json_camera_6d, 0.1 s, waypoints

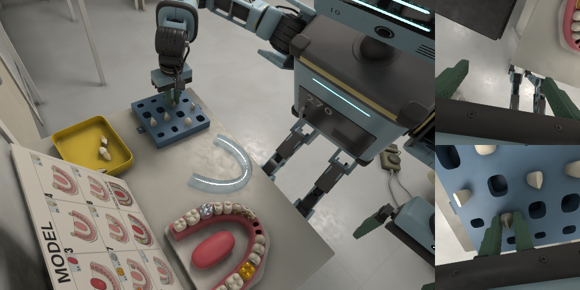R -144 -141 842, -12 60 79, -82 39 -42, 18. L 289 188 431, -12 60 79, -67 -63 38, 110. Base. Camera 644, 12 -60 -79
{"right": {"position": [-0.144, -0.141, 0.842], "rotation": [0.561, 0.697, -0.447, -0.820, 0.391, -0.418], "gripper": 0.018}, "left": {"position": [0.289, 0.188, 0.431], "rotation": [-0.730, 0.485, -0.481, -0.673, -0.632, 0.384], "gripper": 0.110}, "base": [0.000, 0.000, 0.000]}

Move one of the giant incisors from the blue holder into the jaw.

{"right": {"position": [-0.144, -0.141, 0.841], "rotation": [0.560, 0.697, -0.448, -0.820, 0.390, -0.419], "gripper": 0.000}, "left": {"position": [0.289, 0.188, 0.431], "rotation": [-0.730, 0.485, -0.481, -0.673, -0.632, 0.384], "gripper": 0.110}, "base": [0.000, 0.000, 0.000]}
